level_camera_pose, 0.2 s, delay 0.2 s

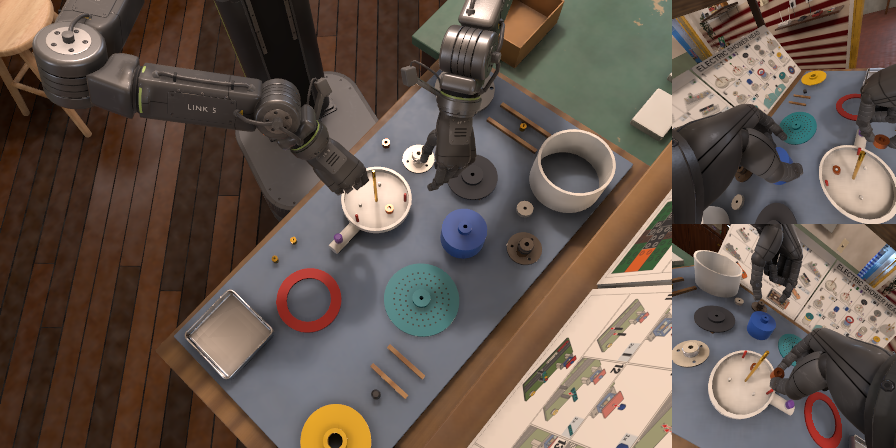R -63 898 442, 12 98 13, 73 0 -69, 4, tips 13 27 104, 13 50 105, 5 38 53, -8 35 47, -18 35 43. L 60 865 431, -34 94 -5, -16 -1 99, 24, tips 13 -14 105, 12 -65 106, 5 -36 62, -8 -34 56, -18 -32 50. Base. Camera 1904, -10 92 37, 99 11 0
R484724360512598513573500431004t500500500i500500500m500500500r500500500l500500500 L515716358466594495484499599024t500500500i500500500m500500500r500500500l500500500 B500500500

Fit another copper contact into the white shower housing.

R484747360512598513573500431000t501511497i502490497m500499501r500499500l501500500 Ll500500499
